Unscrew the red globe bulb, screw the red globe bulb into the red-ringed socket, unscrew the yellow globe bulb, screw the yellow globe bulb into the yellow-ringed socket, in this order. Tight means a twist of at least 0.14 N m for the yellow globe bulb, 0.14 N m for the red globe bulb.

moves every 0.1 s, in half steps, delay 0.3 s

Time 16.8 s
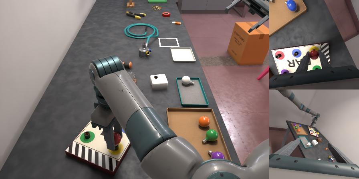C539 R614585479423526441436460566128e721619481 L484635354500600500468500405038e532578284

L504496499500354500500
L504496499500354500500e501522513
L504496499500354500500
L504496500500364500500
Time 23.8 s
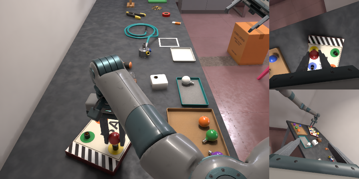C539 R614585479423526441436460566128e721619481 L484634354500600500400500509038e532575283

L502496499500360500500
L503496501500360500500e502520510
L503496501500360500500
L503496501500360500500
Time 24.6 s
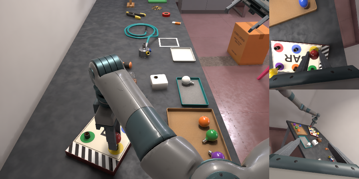C539 R614585479423526441436460566128e721619481 L484634353500600500490500400038e532578284

L502496499500438500500
L503496501500468500500
hold
hold
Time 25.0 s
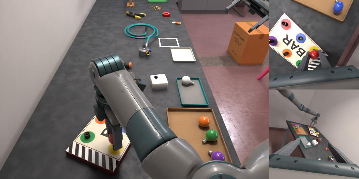C539 R614585479423526441436460566128e721619481 L484634353500600500552500415038e533580284

hold
hold
L504496499500500500523
hold
L504496499
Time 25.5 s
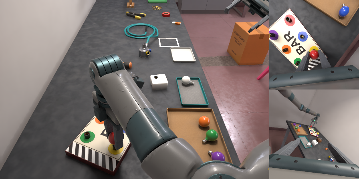C539 R614585479423526441436460566128e721619481 L484634353500600500559500419038e532580285

hold
L502498499502510499500
L503498501503532497500
L504498500504560494500
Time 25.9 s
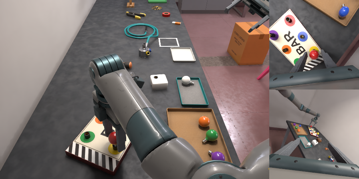C539 R614585479423526441436460566128e721619481 L484634354500600500559500419061e532580285

L504496500503590490500
L506496498502610488500
L506496498501620487500
L506496498500624485500e485496538
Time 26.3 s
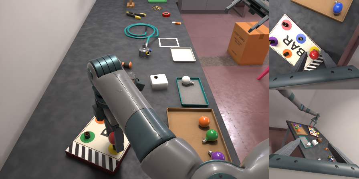C539 R614585479423526441436460566128e721619481 L484634354502600501542500409061e532580285

L506496498498624484500e483484539
L505496496494626485500
L502496495493626488500e482476540
L502496495489626489500e486476534
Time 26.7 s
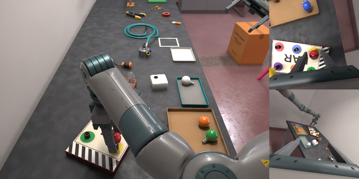C539 R614585479423526441436460566128e721619481 L484634353510599497477499403061e531579289

L500496494488626492500
L500496494486626493500
L498496494485626495500
L497496497484624498500
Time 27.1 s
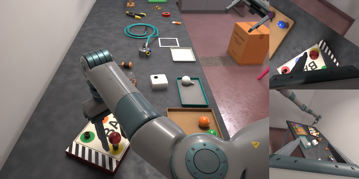C539 R614585479423526441436460566128e721619481 L485634353511598485419500441061e528576294

L497496497484624502500
L496496500484626504500
L496496500485626506500
L494496502486626508500
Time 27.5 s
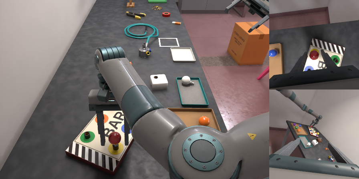C539 R614585479423526441436460566128e721619481 L484634352497596473400499508061e527574296

L497496503489624509500
L498496505492624512500
L498496505494624513500
L499496507495626515500
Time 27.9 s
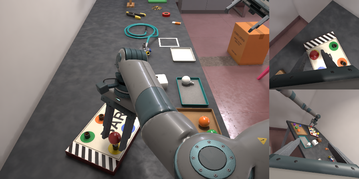C539 R614585479423526441436460566128e721619481 L482634352474593475429499571061e529571290

L502494510498626516500
L503494512502618514500
L504494509503602512500
L505494507504578509500
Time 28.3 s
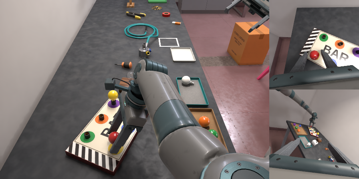C539 R614585479423526441436460566128e721619481 L481634353457590496492500600061e533564276

L504494505504550505500
L503496503503528503470
hold
hold
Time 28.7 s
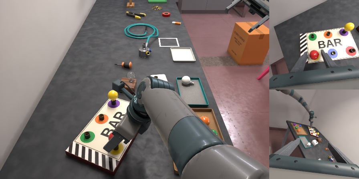C539 R614585479423526441436460566128e721619481 L482633355456587522545501589061e540555263

hold
L502498499500492500500
L501498497500476500500
L500498496500456500504
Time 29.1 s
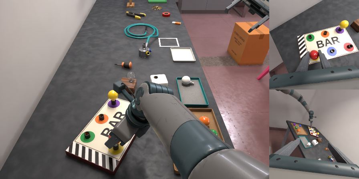C539 R614585479423526441436460566128e721619481 L482633355457587526552500585038e541552261

L500498494500436500500
L500498494500422500500
L501498493500414500500
L501498493501410502500
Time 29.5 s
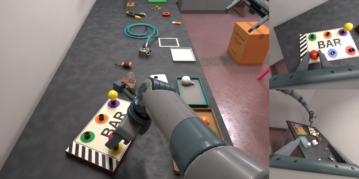C539 R614585479423526441436460566128e721619481 L482633354454587519539500592038e540554263

L501496493501408502500
L503496492501414502500
L504496494500428500500
L505492496500448500500
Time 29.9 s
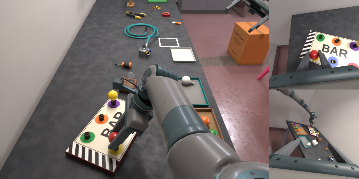C539 R614585479423526441436460566128e721619481 L482633353450587496493500600038e535562272

L503490497500470500500
L504488499
L504490499501494502500
hold
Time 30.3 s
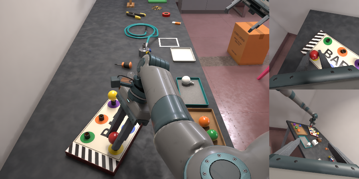C539 R614585479423526441436460566128e721619481 L482633352455587478456500590038e531570283

hold
hold
hold
L503484501
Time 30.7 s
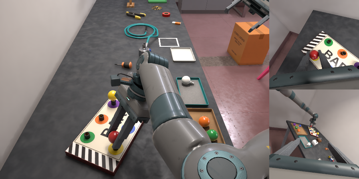C539 R614585479423526441436460566128e721619481 L482632352456587476452500588038e530571285

L505470507
L513460523500504500500
L523458547498510501500
L536464574498518501500
L545474596498526501500
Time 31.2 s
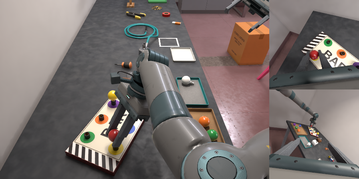C539 R614585479423526441436460566128e721619481 L482629353456587476452500588038e530570285

L551484609500530500500
L553490615500534500500
L553494616500534500500
L555500616500534500500
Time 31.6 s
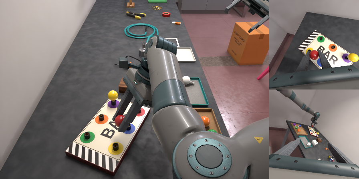C539 R614585479423526441436460566128e721619481 L487624365454586481462500592038e528572292

L552508608500530500500
L545514594500526500500
L533522566
L520526539502510499500
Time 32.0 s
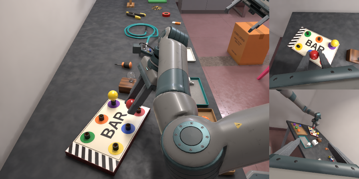C539 R614585479423526441436460566128e721619481 L495624383451586489480501598038e526577305

L512522519
hold
hold
hold
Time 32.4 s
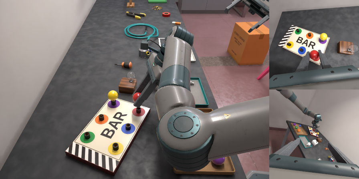C539 R614585480423526441436460566128e721619481 L500628394450587494489501599038e526581314

L502500499
hold
hold
hold
hold
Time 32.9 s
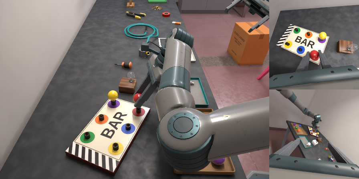C539 R614585479423526441436460566128e721619481 L501629395450587495489500599038e526581314

L501500497
L501504497
L501508497
L502510499
L502512499
L502512499
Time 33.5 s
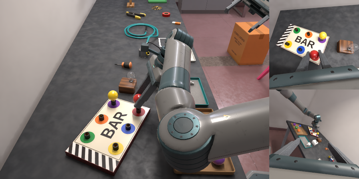C539 R614585479423526441436460566128e721619481 L500630395451587495489500599038e526582314

L502512499
L502508499
L502510499
hold
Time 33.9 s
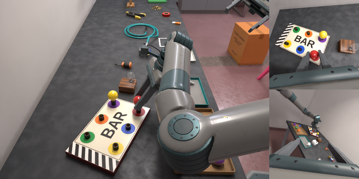C539 R614585479423526441436460566128e721619481 L500632395451587495489500599038e526582314

hold
L500502500500516500500
L501502502500532500500
L501502504500556500500
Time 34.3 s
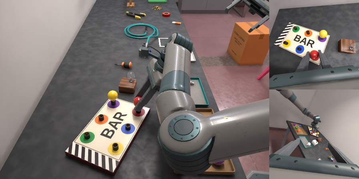C539 R614585479423526441436460566128e721619481 L501633395450587495489500599038e526583314

L501502504500572500500
L502502506500584500500
L502500506500590500500
L504500505500592500500
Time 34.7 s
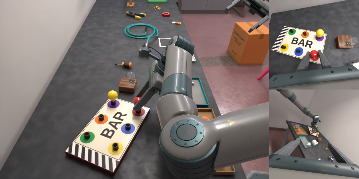C539 R614585479423526441436460566128e721619481 L500633395450587504509500600038e526581309

L504498505500590500500
L505498502500578500500
L505498502501562502500
L503498501501540502500
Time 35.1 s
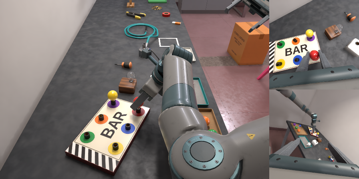C539 R614585479423526441436460566128e721619481 L501633397459587528555500583038e528575295

hold
hold
hold
hold
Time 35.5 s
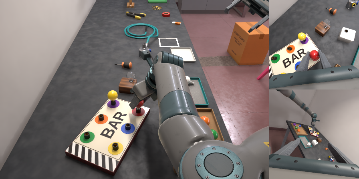C539 R614585479423526441436460566128e721619481 L501633397470587540579500561038e530570286

hold
L501498497500502500523
hold
hold
L503496501
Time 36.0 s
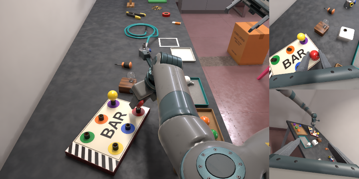C539 R614585479423526441436460566128e721619481 L501633397470587540580500560038e530570285

L503496501498488501500
L502496499497468499500
L500498496494438496500
L500500494493410492500e479532588
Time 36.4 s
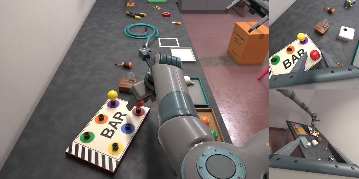C539 R614585479423526441436460566128e721619481 L501633397471587540581500559061e530570285

L499498492494390490500
L501498491493380488500
L503496490495374487500
L504498490497374486500
